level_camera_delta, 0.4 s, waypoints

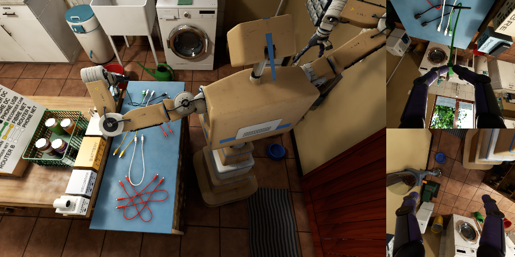R 593 784 850, 0 100 0, -97 0 -24, 126, tips 0 -74 146, 0 74 147. L -398 808 739, 5 78 63, -97 18 -14, 6, tips 0 12 145, 0 -11 145. Base. Camera 1077, -3 88 48, 100 3 0

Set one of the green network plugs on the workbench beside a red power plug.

R500500500500500500500 L505389471537510480494t500479490i500530483 B500500500
